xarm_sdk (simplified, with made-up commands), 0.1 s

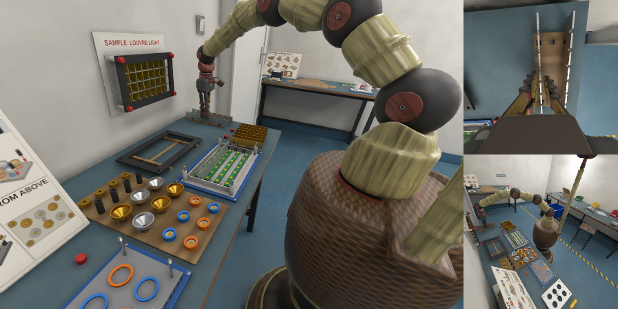R 756 -297 49, 0 0 -100, 13 -99 0, 13. Base. Camera 149 530 412, 41 -76 -50, -86 -50 7
arm.set_servo_cartesian([756.1, -297.1, 48.5, -179.8, 0.2, 7.3])
arm.set_gripper_position(84)
base.move(0.0, 0.0, 0.0)

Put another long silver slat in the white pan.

arm.set_servo_cartesian([755.7, -296.9, 43.4, -179.9, 0.1, 7.3])
base.move(0.2, 0.0, 0.0)
